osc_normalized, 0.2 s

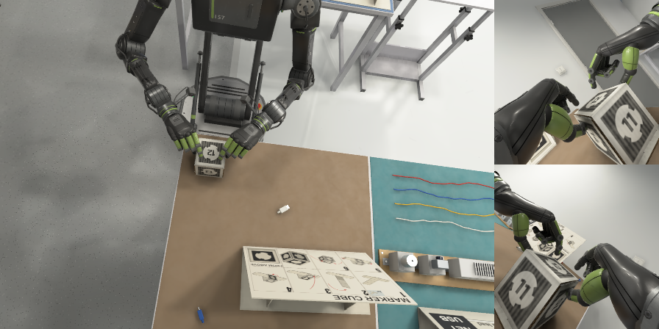R 531 -57 106, 60 48 -64, 49 42 77, 23, tips 14 20 124, 15 74 125, 6 44 75, -10 40 67, -21 39 59. L 528 35 102, 62 -45 -64, -51 39 -76, 21, tips 14 -22 124, 15 -73 125, 7 -43 75, -10 -41 66, -21 -39 60. Base. Camera 936 32 1101, -36 7 -93, -10 99 12

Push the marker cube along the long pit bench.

[0.004, -0.025, 0.003, 0.000, 0.000, 0.000, 0.51, 0.012, -0.032, -0.004, 0.001, 0.025, 0.000, 0.000, 0.000, 0.000, 0.000, 0.000, 0.000, 0.000, 0.000, 0.000, -0.003, 0.022, 0.006, 0.000, 0.000, 0.000, 0.50, 0.007, 0.032, 0.002, -0.006, -0.030, 0.000, 0.000, 0.000, 0.000, 0.000, 0.000, 0.000, 0.000, 0.000, 0.000, 0.000, 0.000, 0.000]
